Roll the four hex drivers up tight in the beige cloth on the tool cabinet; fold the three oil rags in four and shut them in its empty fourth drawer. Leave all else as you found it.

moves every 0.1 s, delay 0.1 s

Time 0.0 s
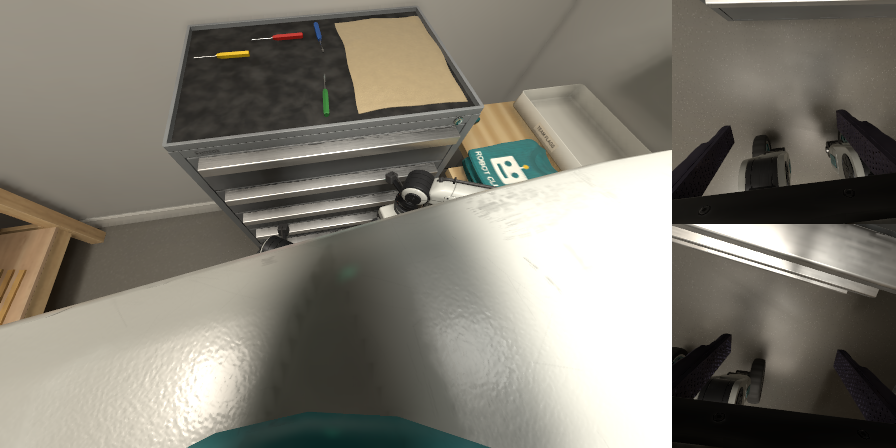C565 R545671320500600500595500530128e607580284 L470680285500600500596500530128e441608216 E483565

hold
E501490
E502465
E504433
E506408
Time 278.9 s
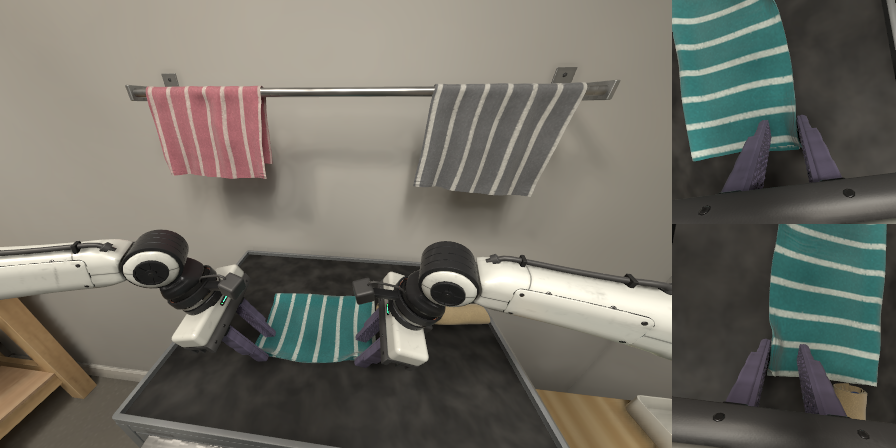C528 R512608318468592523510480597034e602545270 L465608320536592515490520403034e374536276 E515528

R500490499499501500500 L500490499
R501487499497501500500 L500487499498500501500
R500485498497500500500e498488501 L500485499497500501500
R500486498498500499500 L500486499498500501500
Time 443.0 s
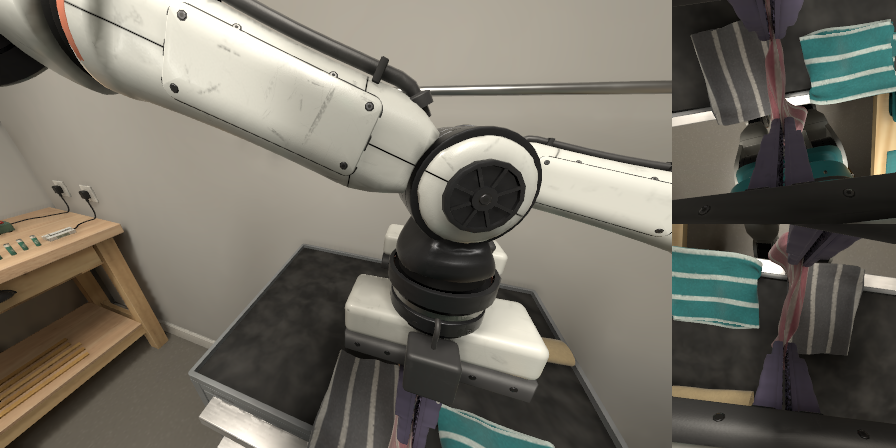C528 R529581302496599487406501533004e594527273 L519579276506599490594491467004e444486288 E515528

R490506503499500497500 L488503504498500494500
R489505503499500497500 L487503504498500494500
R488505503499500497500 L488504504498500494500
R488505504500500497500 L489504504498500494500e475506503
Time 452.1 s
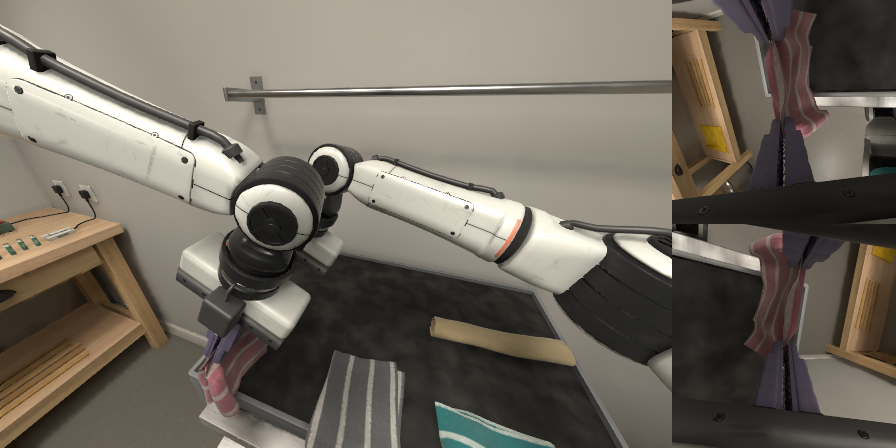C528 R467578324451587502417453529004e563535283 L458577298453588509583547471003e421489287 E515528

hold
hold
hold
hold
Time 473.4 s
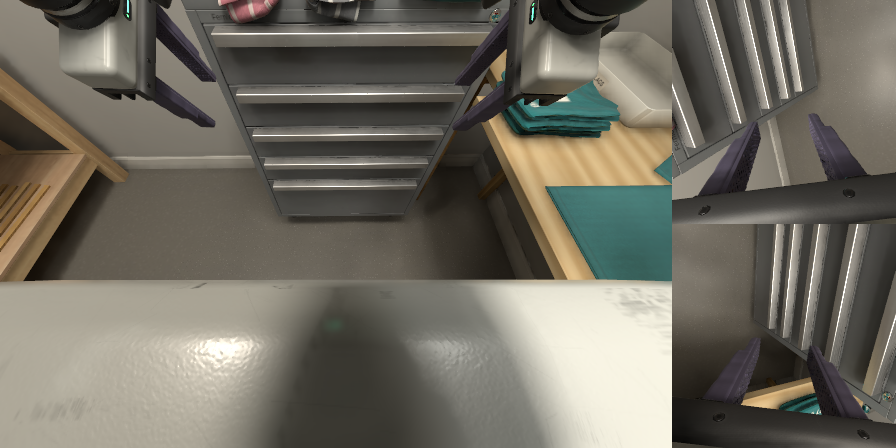C562 R550557334501587550504450587059e619513276 L448557335502587550497550414061e380502267 E500562

L500515502504500499497
L499528505507501498500
L499539508510501498500
L499544509512501497500
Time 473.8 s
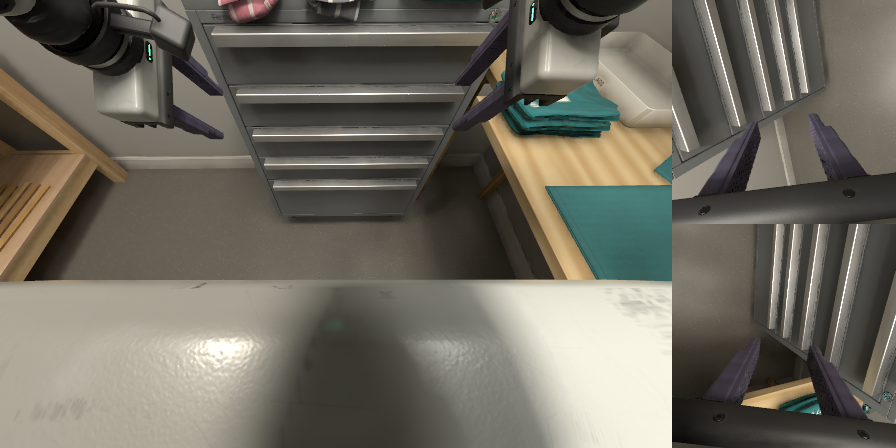C562 R550557334501587550503450587059e619513276 L448569337504581559497559419058e377509267 E500562

L499544510512501497497
L499543511512501497500
L499542512512501497500e497527503
L499541513512501497500
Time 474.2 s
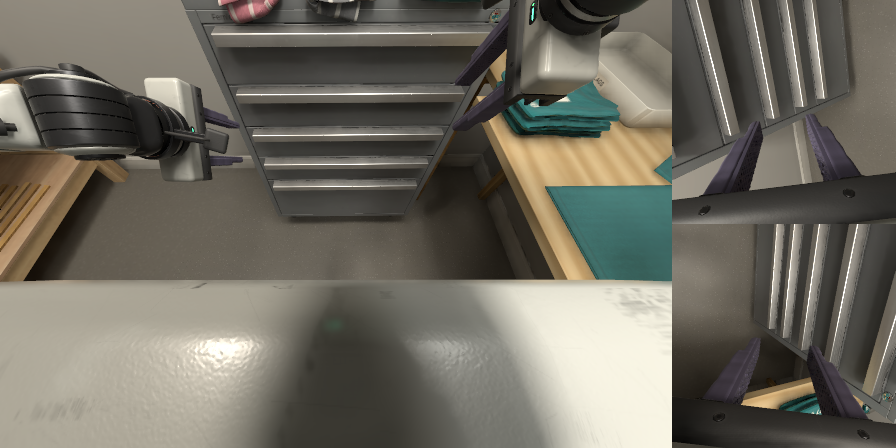C562 R550557334501587550504450587059e619513276 L448588342508569572499572431055e375521268 E500562

L499540514513501497497
L499540514513502498500
L498540515512502498500
L499541516511502498500e508532508
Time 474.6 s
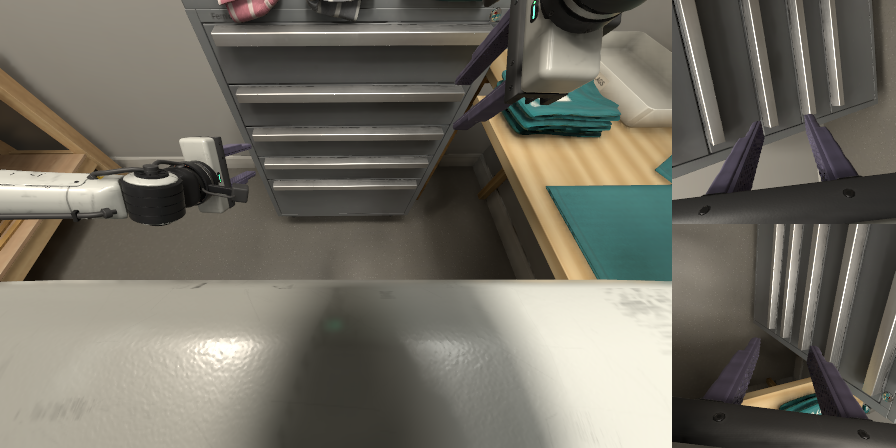C562 R550557334501587550504450587059e619513276 L447606348512554583501584445052e375536270 E500562

L499543517511503498500e509531508
L499545519511504498500e512533508
L498545521510505499500e515536507
L499543523510504499500e518535508
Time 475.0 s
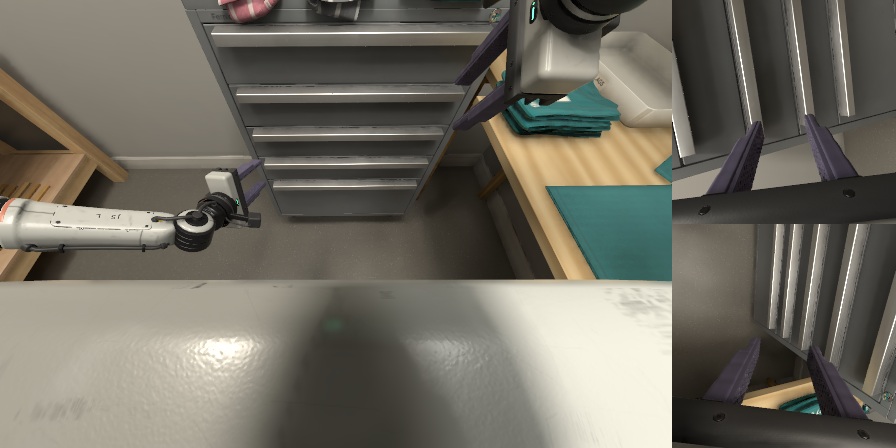C562 R550557334501587550503450587059e619513276 L447626356518540590500591459052e381551273 E500562

L498540524510504498500e522535509
L499534524511504498500e523532508
L499527523510504499500
L499520522507502500500
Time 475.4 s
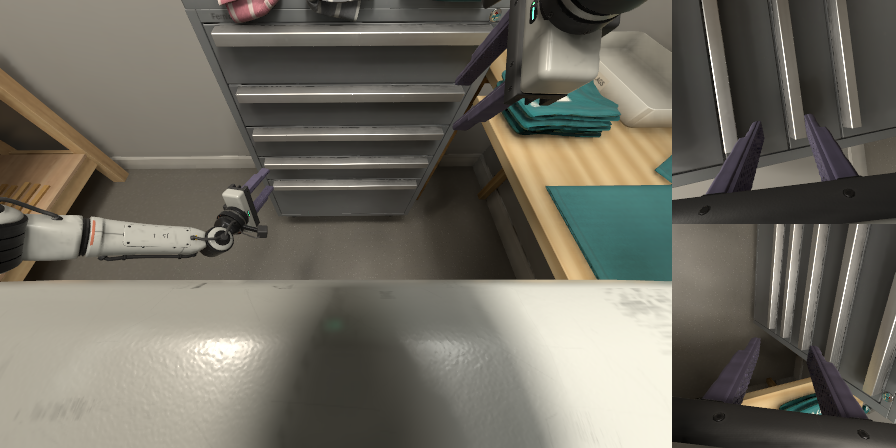C562 R550557334502587550504450587059e619513276 L447640364524528593501596471052e388562276 E500562

L499516521505501500500
L499514520503500500500
L499513520502499500500
L500510520502499500500
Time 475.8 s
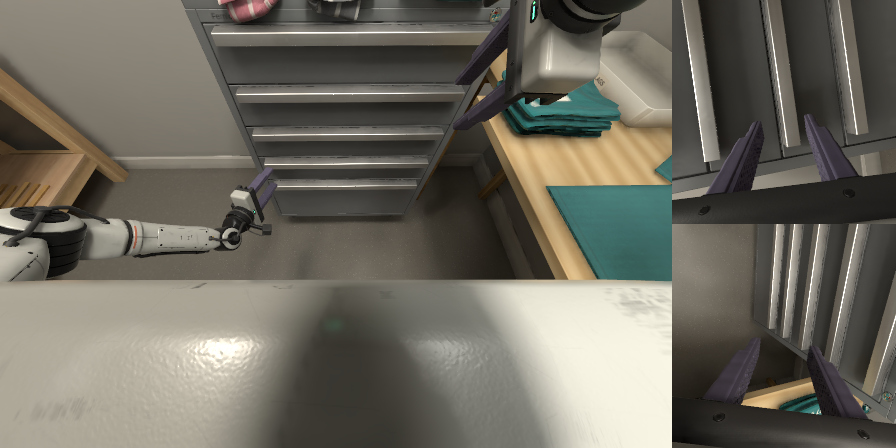C562 R550557334502587550504450587059e619513276 L446648374526520594501598479052e399573279 E500562

L501508518
L501503513501500500500
L500501508
hold
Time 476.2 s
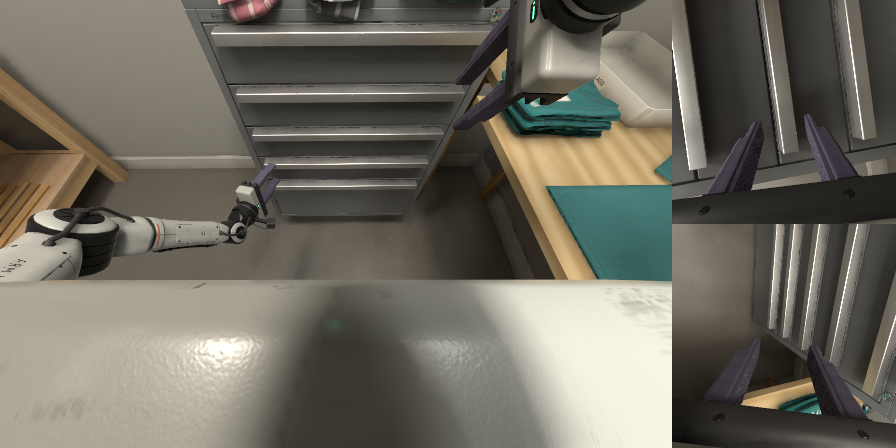C562 R550557334502587550503450587059e619513276 L447650380526519595501598480052e405576281 E500562

hold
hold
L500500503
L500501505501500501497
L500502509
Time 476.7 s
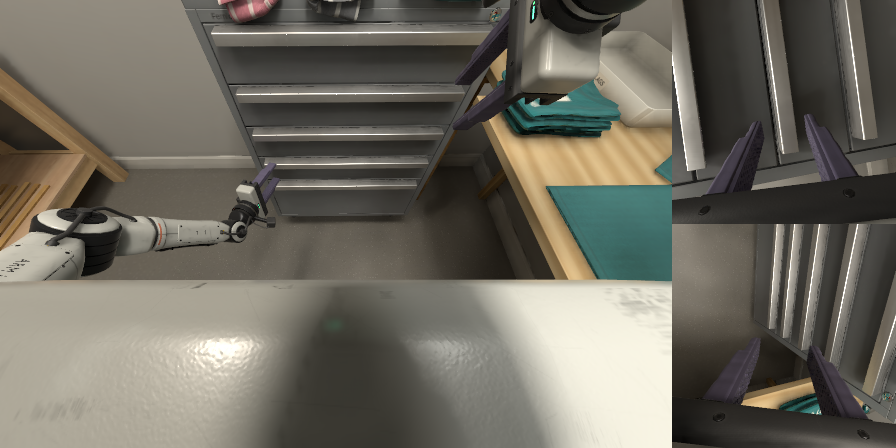C562 R550557334501587550503450587059e619513276 L446650381526519595501598481052e406576281 E500562

L500504512
L499503514
L500503515
L499503515
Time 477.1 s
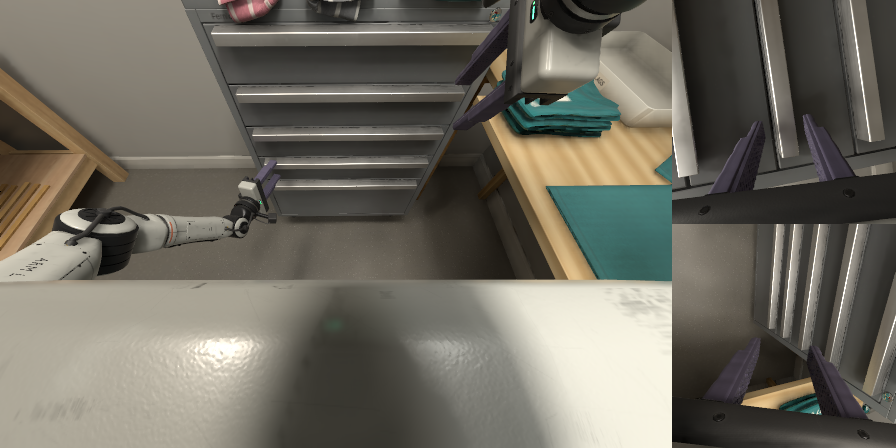C562 R550557334502587550504450587059e619513276 L446652386526518595500598481049e412579283 E500562

L500503513
L499503510
L500502506
L500501503
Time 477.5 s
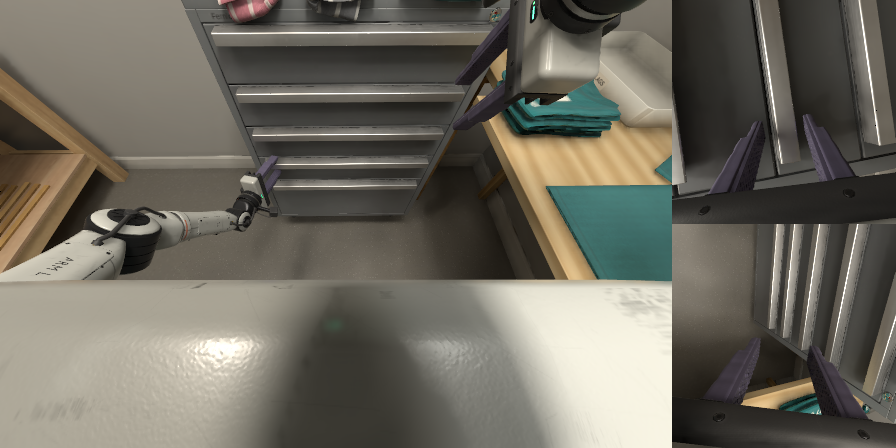C562 R550557334502587550504450587059e619513276 L446653392526518595500598481049e418581284 E500562

hold
hold
L500500500500499500460
L499500500500499500460
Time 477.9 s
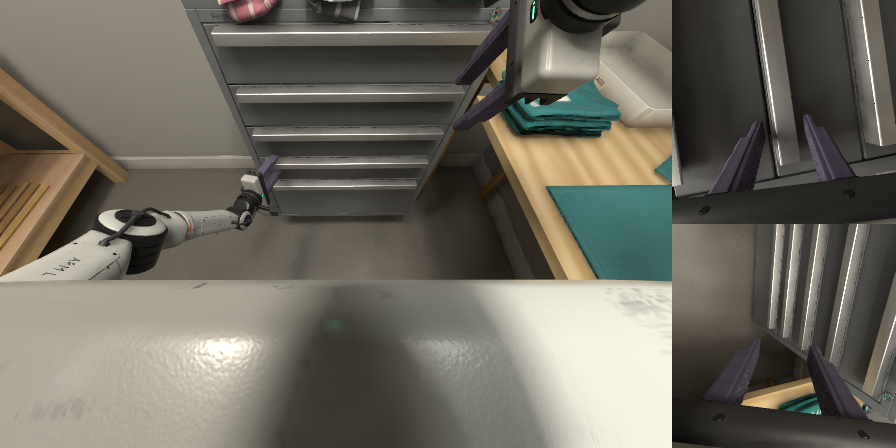C562 R550557334501587550503450587059e619513276 L446653392526518595500598481049e419581284 E500562

L499500500500500500460
hold
L500500500
hold
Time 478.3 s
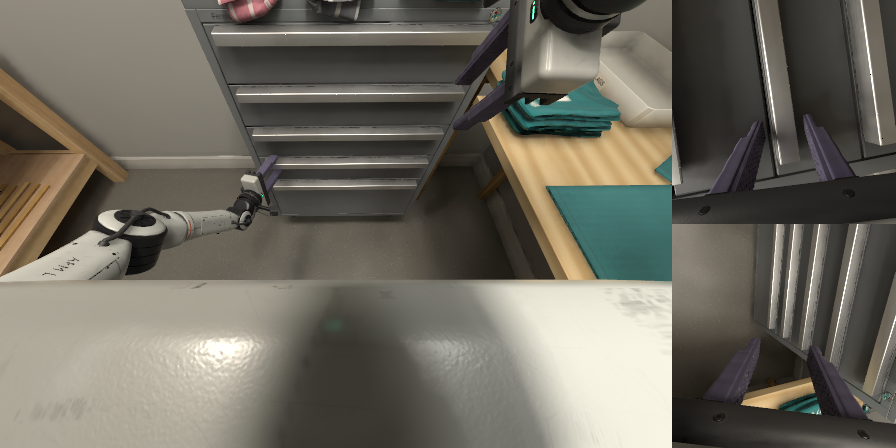C562 R550557334501587550503450587059e619513276 L446653392525518595500598481049e419581284 E500562

L501500500500500500466
hold
hold
L500500500
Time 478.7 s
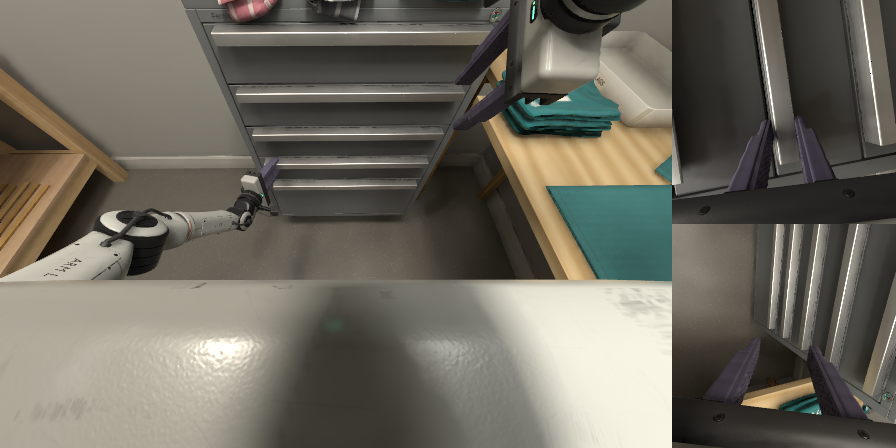C562 R550557334502587550503450587059e619513276 L446653392525517595500598482027e420581283 E500562

hold
hold
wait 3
L501500499
L501500497
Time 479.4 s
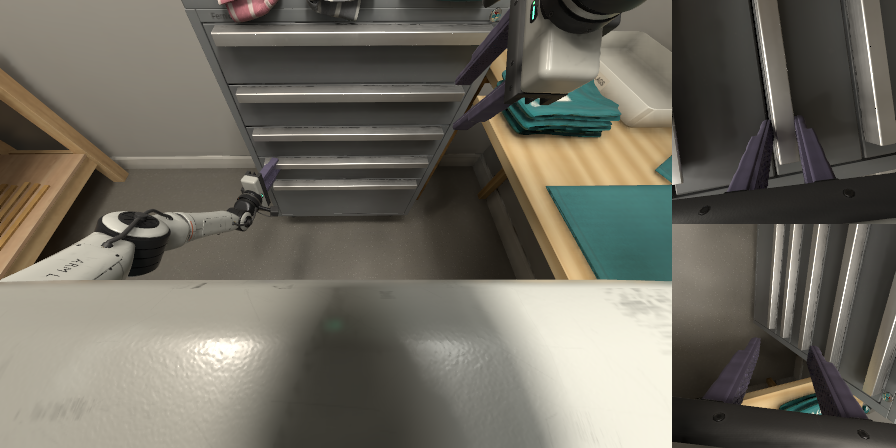C562 R550557334502587550503450587059e619513276 L446653392525517595500598483027e420582283 E500562

L501500495
L501500494
L501500493498500500500
L501500492
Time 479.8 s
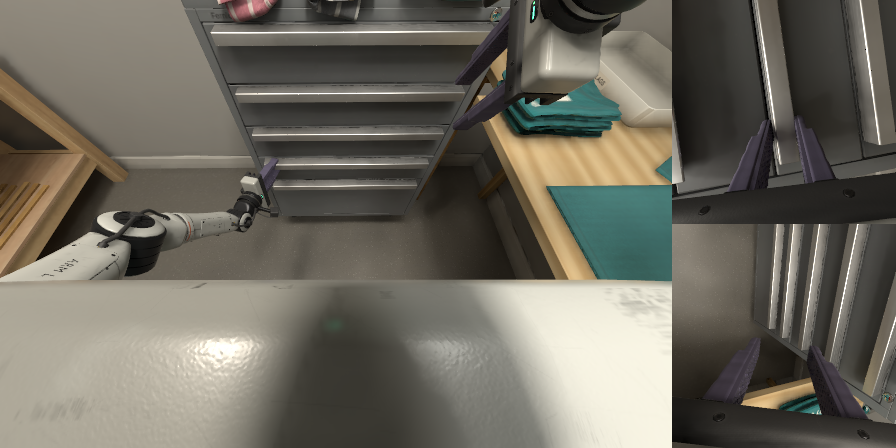C562 R550557334502587550503450587059e619513276 L446653390525517595500598483027e418581283 E500562

L501500492
L501500493497501500500
L501500493e490491503
hold
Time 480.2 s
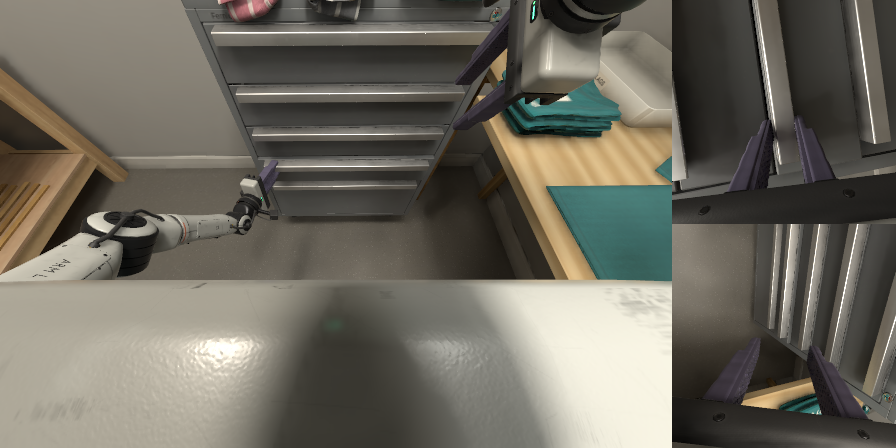C562 R550557334502587550503450587059e619513276 L446653388525517595500598483027e416580283 E500562

L501500496
hold
hold
hold
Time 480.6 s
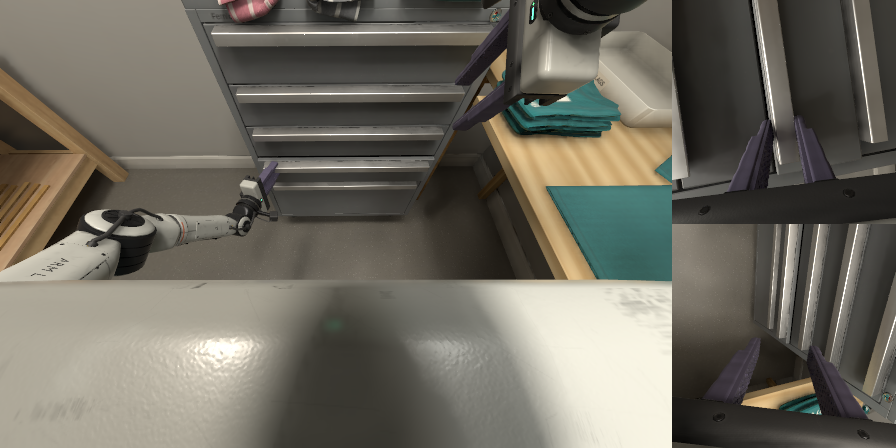C562 R550557334502587550503450587059e619513276 L446653388525517595500598482027e415580283 E500562

L501500493
L502500486
L502500475
L502499467
